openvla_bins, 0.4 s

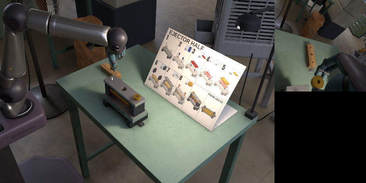R -102 -112 1287, 1 75 66, -13 -66 74, 20, tips 16 29 124, 24 65 125, 6 64 125, -10 42 56, -22 42 51. Base. Camera 918, 0 -77 -64

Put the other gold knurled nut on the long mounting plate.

125 146 125 128 109 110 15 128 128 128 128 128 128 128 128 128 128 128 128 128 128 128 128 128 128
